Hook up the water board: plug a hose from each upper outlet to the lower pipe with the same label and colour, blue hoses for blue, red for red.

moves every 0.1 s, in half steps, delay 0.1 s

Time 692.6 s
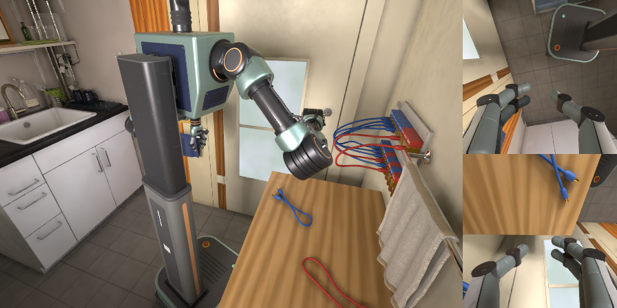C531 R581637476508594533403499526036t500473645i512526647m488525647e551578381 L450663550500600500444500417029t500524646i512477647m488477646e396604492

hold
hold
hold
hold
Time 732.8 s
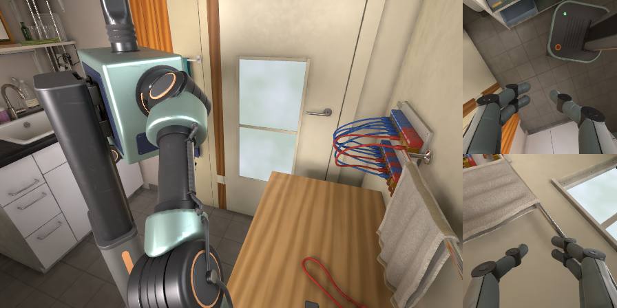C531 R571623301591463519474414456036t500473645i512526647m488526647e484574296 L441671494500600500427500432029t500524646i512477647m488477646e376611452

B477488490
B486493494
hold
hold
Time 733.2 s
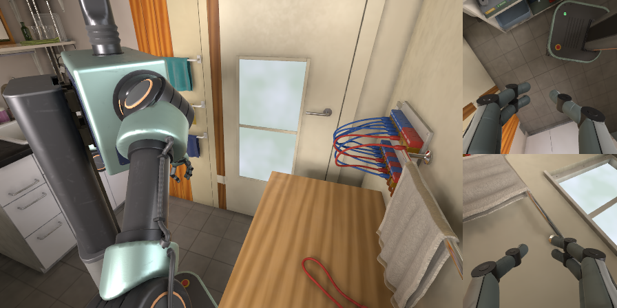C531 R564623288591463517473414457036t500473645i512526647m488526647e475574284 L439671485500600500425500434029t500524646i512477647m488477646e373612443

hold
hold
hold
hold
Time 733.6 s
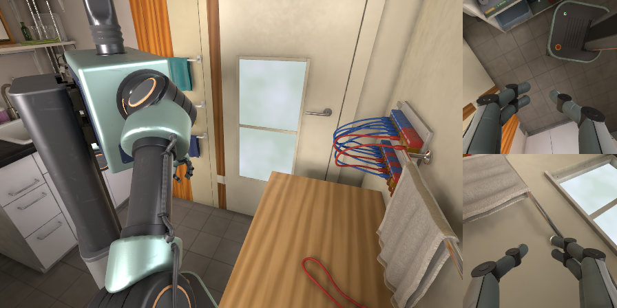C531 R565622290591463517473414457036t500473645i512526647m488526647e475574284 L439671486500600500425500434029t500524646i512477647m488477646e372611443

hold
hold
hold
R500500504514504496500
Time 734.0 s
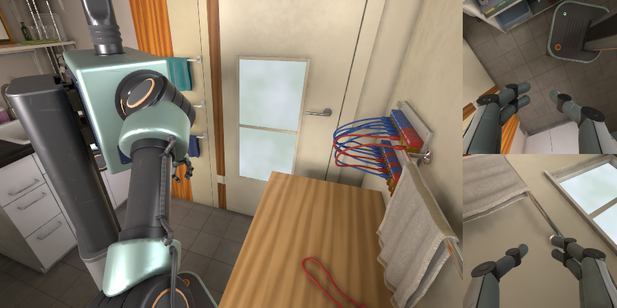C531 R565623289591463517473414457036t500473645i512526647m488526647e475574284 L439671485500600500425500434029t500524646i512477647m488477646e372611442

R500500504528510493500
R500502507543514486500
R502504511553516483500
R503506512556516481500
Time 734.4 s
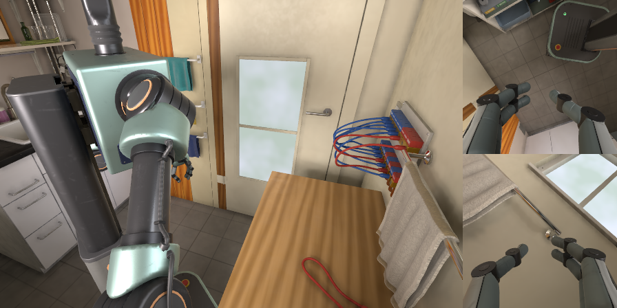C531 R565623289589454501463428442036t500473645i512526647m488526647e473580287 L439671485500600500425500434029t500524646i512477647m488477646e372611442

R506506515559516479500
R506506515560514476500
R506508515560514476500
R506508515559512474500
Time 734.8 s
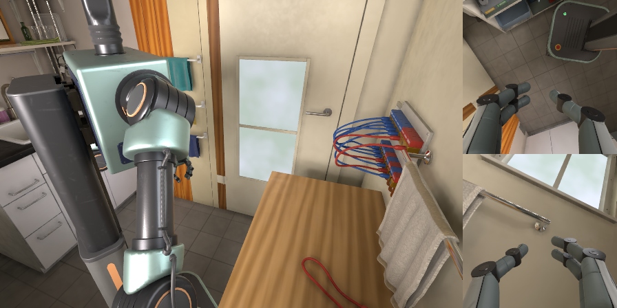C531 R566625291579447470447465423036t500473645i512526647m488526647e472592297 L439671486500600500425500434029t500524646i512477647m488477646e372611442

R509508515558512472500
R509510515557512471500
R509512515557514471500
R510512517557514471500
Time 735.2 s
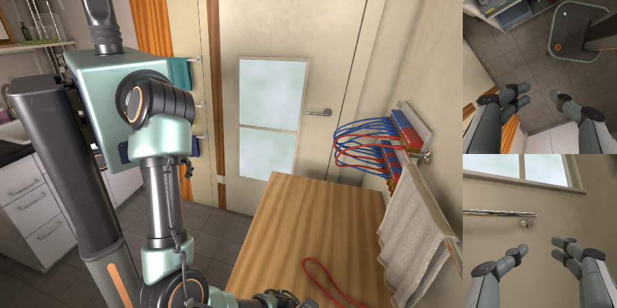C531 R568628294562452438437515424036t500473645i512526647m488526647e476602309 L439671486500600500425500434029t500524646i512477647m488477646e372611442

R511512519558514468500
R511514519557514466500
R511514519554516466500
R512516521554518466500
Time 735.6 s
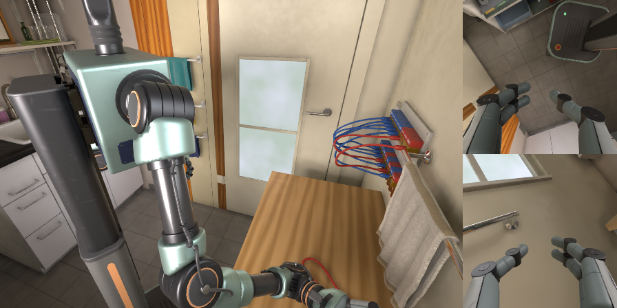C531 R570631297545469416439557446036t500473645i512526647m488526647e483607318 L439671486500600500425500434029t500524646i512477647m488477646e372611442

R513518522554518466500
R513518525554518466500
R514518527552520467500
R516518530553522468500
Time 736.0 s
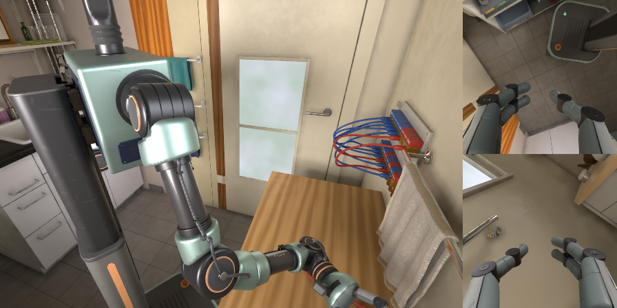C531 R573635301530491405450583476036t500473645i512526647m488526647e489608324 L439671486500600500425500434029t500524646i512477647m488477646e372611442

R518520534553522468500
R521520539553522468500
R523520542553524468500
R524520548556524469500
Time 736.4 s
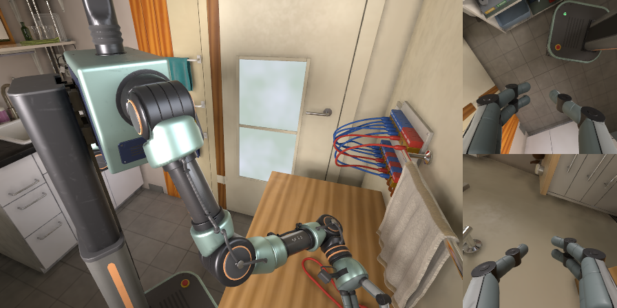C531 R577641308516522404470594517036t500473645i512526647m488526647e497607330 L439671486500600500425500434029t500524646i512477647m488477646e372611442

R524522548555524472500
R527522549555524475500
R529524548557526475500
R528526546556528476500
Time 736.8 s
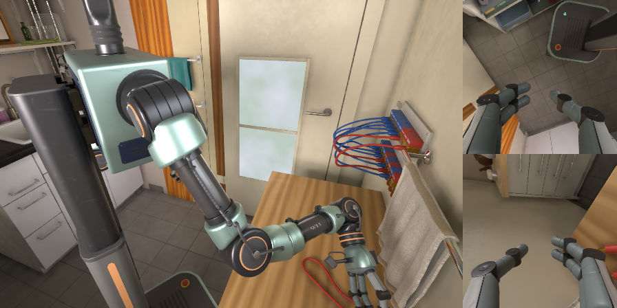C531 R583647320507560420499580560036t500473645i512526647m488526647e508603332 L439671486500600500425500434029t500524646i512477647m488477646e372611442

R526528543557528478500
R523528540555530479500
R521528536554534482500
R519526533553538483500
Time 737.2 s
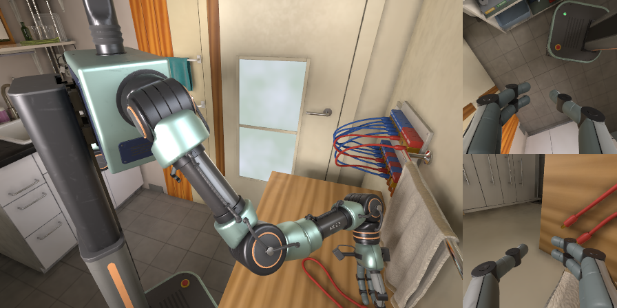C531 R588654328504582443522555581036t500473645i512526647m488526647e513599330 L439671486500600500425500434029t500524646i512477647m488477646e372611442

R517524529554542484500
R516522523550544487500
R517522520547546489500
R516526516542544492500
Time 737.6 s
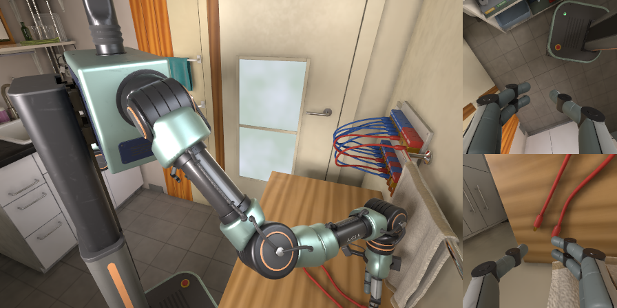C531 R592659335501597475551521583036t500473645i512526647m488526647e516594324 L439671486500600500425500434029t500524646i512477647m488477646e372611442

R515530514535538493500
R510538508525528495500
R503540505514518496500
R498526504
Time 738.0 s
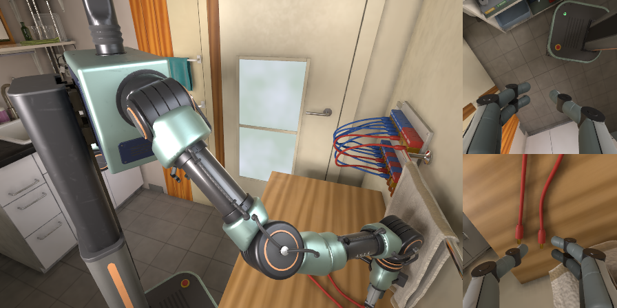C531 R595667337502600496571502570036t500473645i512526647m488526647e518591323 L439671486500600500425500434029t500524646i512477647m488477646e372611442

hold
R498498501
R497498499
R497500499t500503500i500497500m500497500
R498514501498502497500t500506499i500495499m500495499
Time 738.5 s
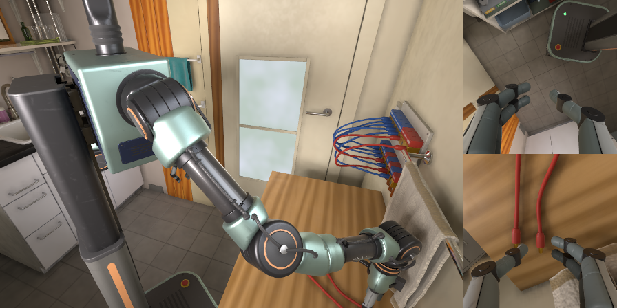C531 R595669338502600497572500569036t500473645i512526647m488526647e518592324 L439671486500600500425500434029t500524646i512477647m488477646e372611442

R499532503494506494500t500503500i500497500m500498500
R499542505493506492500t500506499i500495499m500495499
R500542504494504494500t500499500i500501500m500501500
R498534501i500501500m500501500
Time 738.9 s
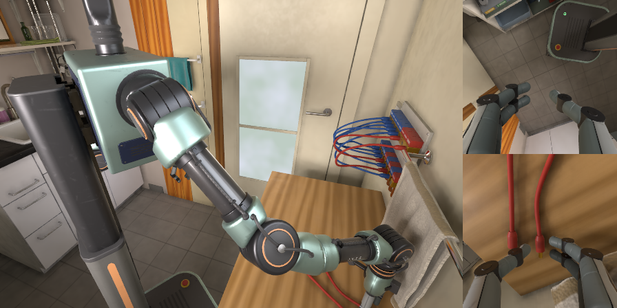C531 R596675338505600494574500567028t500477645i512522646m488522646e518594327 L439671486500600500425500434029t500524646i512477647m488477646e372611442

R497524499
R497512499499500498500
hold
hold
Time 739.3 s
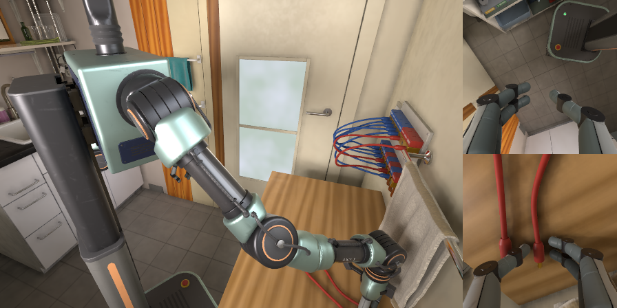C531 R596681339507599493575500566029t500476645i512521646m488523646e518596331 L439671486500600500425500434029t500524646i512477647m488477646e372611442

Ri500502501
Rt500503500i500498501m500496500
R496502498496500498500t500504500
R496502498495502496500i500497501m500496500
Rt500504500i500497501m500496500
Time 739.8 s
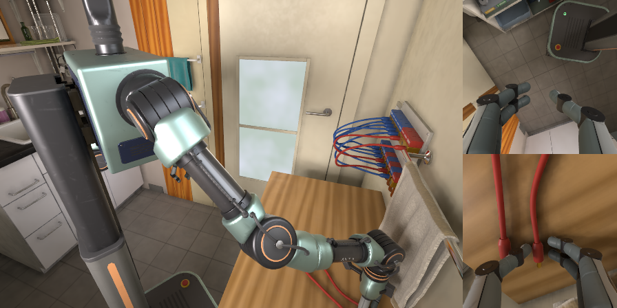C531 R596681339508599492575499566024t500479645i512520646m488520646e518596331 L439671486500600500425500434029t500524646i512477647m488477646e372611442

R495502496497500499500t500504501i500497501m500496501
Rt500504500i500496500m500496500
Rt500504500i500495500m500495500
Rt500501500m500494500
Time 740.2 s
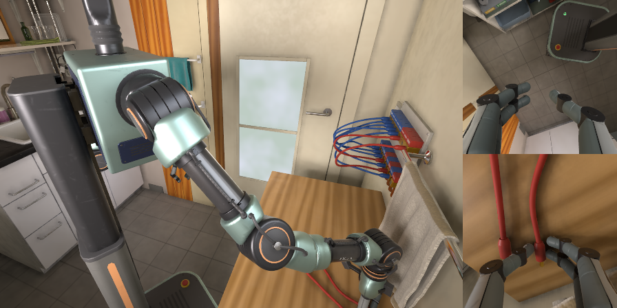C531 R596680339510599491575499566018t500483646i512519646m488516647e517596330 L439671486500600500425500434029t500524646i512477647m488477646e372611442

Rm500499500
Ri500496500
Ri500496500
Ri500496500
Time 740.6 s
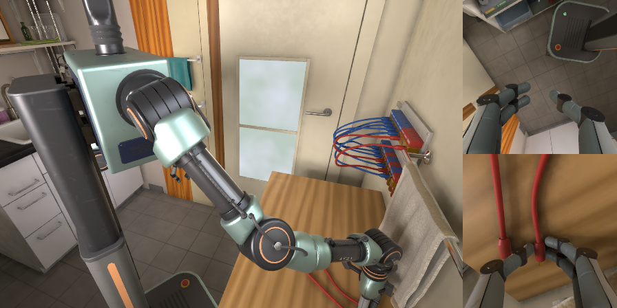C531 R596680339510599491575499566016t500483646i512516646m488516647e517596330 L439671486500600500425500434029t500524646i512477647m488477646e372611442

Ri500496500
Ri500496500
Ri500496501
Rt500502499i500501500m500498499
Rt500515494i500491496m500488495
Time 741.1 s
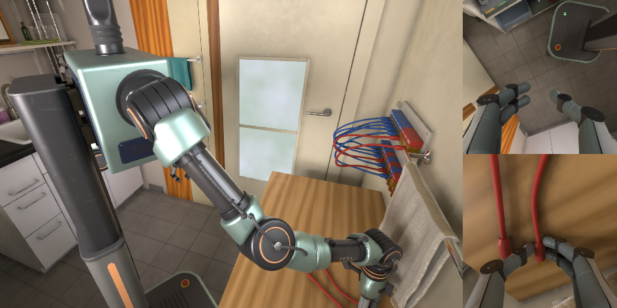C531 R596680339510599491575499566015t500483646i512513647m488516647e517596330 L439671486500600500425500434029t500524646i512477647m488477646e372611442

Rt500528486i500481491m500478490
Rt500535478i500473486m500471485
R495496499
R495488499498500501500
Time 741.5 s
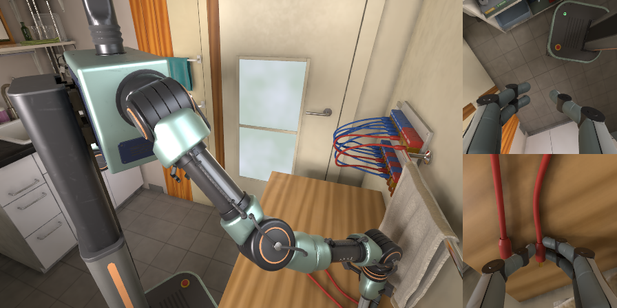C531 R596681339509599491575499566010t500487644i512512645m488514646e517596330 L439671486500600500425500434029t500524646i512477647m488477646e372611442

R490472503t500530481i500476488m500473487
R488452507t500525486i500480491m500477490
R491428508502504496500t500523488i500482492m500479491
R499406505504508495500
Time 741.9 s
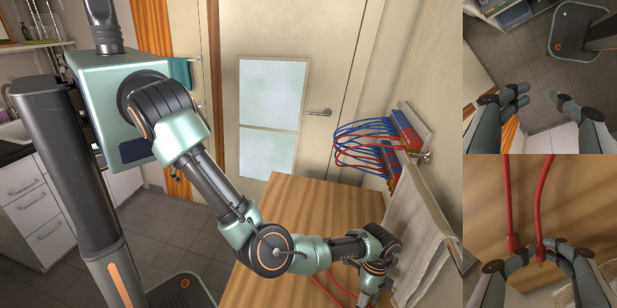C531 R594674339509599490575500566010t500487644i512512646m488515646e515596327 L439671486500600500425500434029t500524646i512477647m488477646e372611442

R496388509506508494500t500525487i500480491m500478490
R488382519505506497500t500528484i500477489m500475488
R474380527t500531481i500475487m500473486
R463382531502500503500t500532479i500474486m500471485
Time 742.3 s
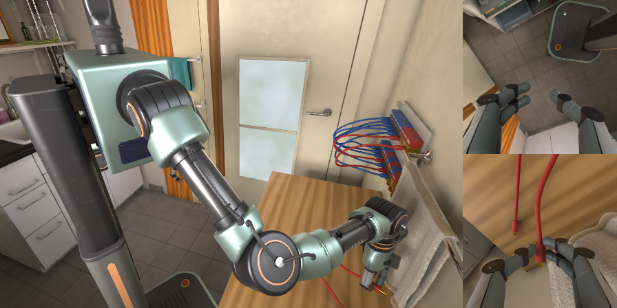C531 R593652342513599493578495562010t500487644i512512646m488514646e514589314 L439671486500600500425500434029t500524646i512477647m488477646e372611442

R449386532501500506500
R444392531500500507500
R450388530500500507500
R461386525501502509500
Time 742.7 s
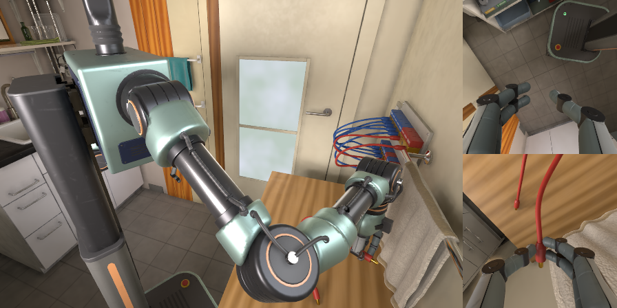C531 R583626350509599492578498562009t500487644i512512646m488514646e517573302 L439671486500600500425500434029t500524646i512477647m488477646e372611442

R470398527503504510500
R473416532506504510500
R474434534511504510500
R478454529512504509500
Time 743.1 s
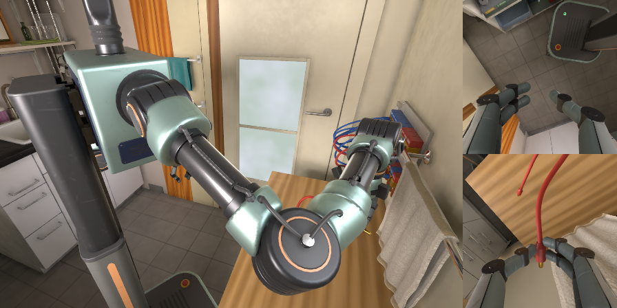C531 R578610355504600495580500560009t500487644i512512646m488514646e521568302 L439671486500600500425500434029t500524646i512477647m488477646e372612442

R484474516509504507500
hold
hold
hold
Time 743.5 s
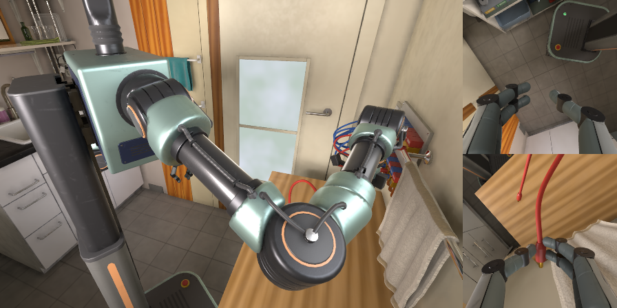C531 R575605358500600500581500559009t500487644i512512646m488514646e522566302 L439671486500600500425500434029t500524646i512477647m488477646e372611442

hold
hold
hold
hold
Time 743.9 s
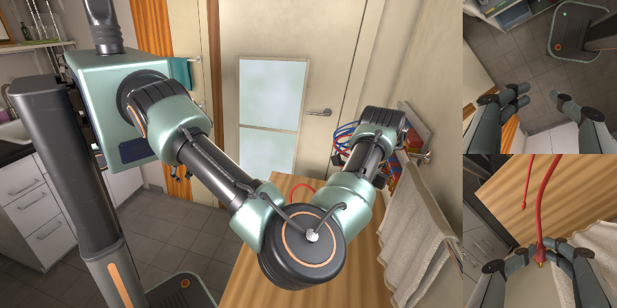C531 R576606358500600500581500559009t500487644i512512646m488514646e522566302 L439671486500600500425500434029t500524646i512477647m488477646e372611442

hold
hold
B501500503
B503498511
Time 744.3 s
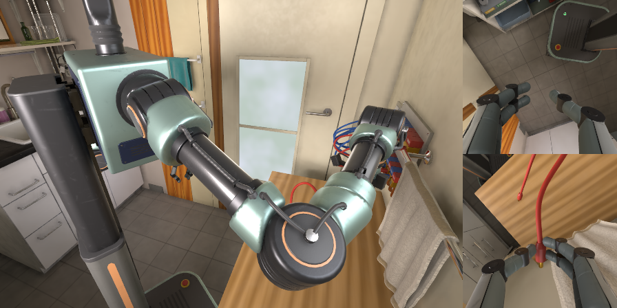C531 R576606358500600500581500559009t500487644i512512646m488514646e522566302 L439671486500600500425500434029t500524646i512477647m488477646e372611442

R497498502 B506495525
B509492540
B512489552
B514487563
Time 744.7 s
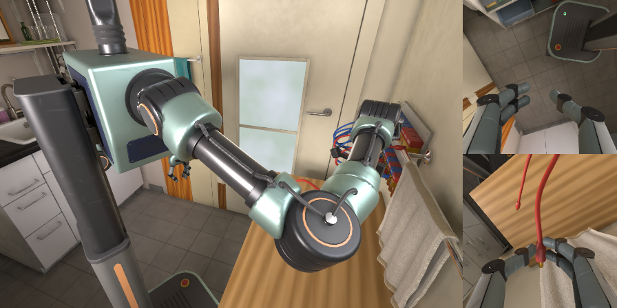C531 R582605374500600500574500567009t500487644i512512646m488514646e536566313 L433671487500600500433500426029t500524646i512477647m488477646e372612437

B516486571
B518486577
B519486579
B518486578
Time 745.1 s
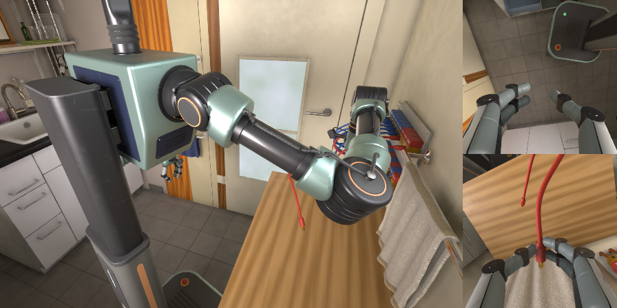C531 R591606404500600500561500579009t500487644i512512646m488514646e553566332 L424671487500600500447500415029t500524646i512477647m488477646e372611428

B517486575
B516487569
B513489559
B510491547
